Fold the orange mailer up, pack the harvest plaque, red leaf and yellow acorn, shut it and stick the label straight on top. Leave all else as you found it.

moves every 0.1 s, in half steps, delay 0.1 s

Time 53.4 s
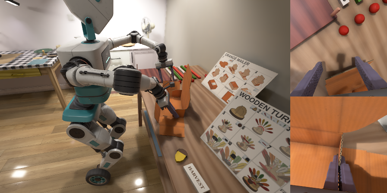C534 R548647408558581493486501401003e486557351 L543634498533593486591464480080e474562565

R499548502501502508500 L452480445477494474500
R497548500501502508500 L457490438480494474500
L464496429483494477500
L470502421485494481500
L479504420489494484500e537518465
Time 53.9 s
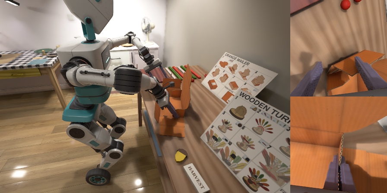C534 R548647408558581492486500401003e486557352 L531630481556579474580441494080e470567569

L486506426492494491500e544512456
L496506436495496496500e541508453
L524506450499500502500
L551508461502502507500
L562504469501502511500
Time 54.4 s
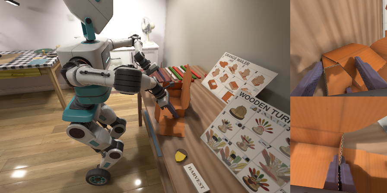C534 R548647408558581492486500401003e486557352 L533630465559576473578438498080e481568556

L557502476501502511500
L537502485
R497548500 L517506491499504504500
L504516485504510511500
L498524476508516522500
